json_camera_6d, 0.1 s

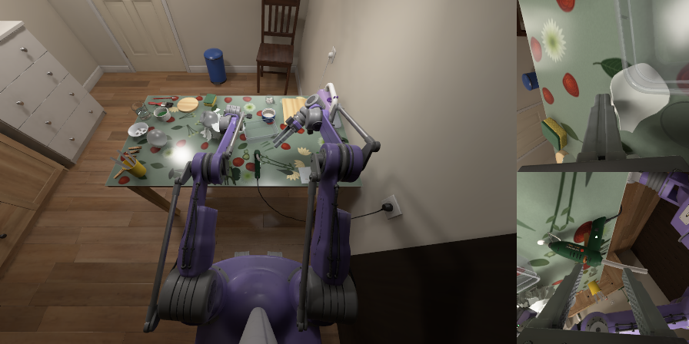R 85 -141 835, -69 65 32, 3 47 -88, 57. L -137 -325 1084, -6 -14 99, 8 99 14, 0. Camera 1576, 0 -49 -87
{"right": {"position": [0.085, -0.141, 0.835], "rotation": [0.719, 0.603, 0.345, 0.030, 0.469, -0.883], "gripper": 0.057}, "left": {"position": [-0.137, -0.325, 1.084], "rotation": [0.995, -0.092, 0.046, 0.084, 0.986, 0.140], "gripper": 0.000}}

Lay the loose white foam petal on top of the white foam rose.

{"right": {"position": [0.085, -0.141, 0.835], "rotation": [0.719, 0.603, 0.345, 0.030, 0.469, -0.883], "gripper": 0.057}, "left": {"position": [-0.134, -0.325, 1.061], "rotation": [0.998, -0.050, 0.031, 0.049, 0.998, 0.044], "gripper": 0.040}}
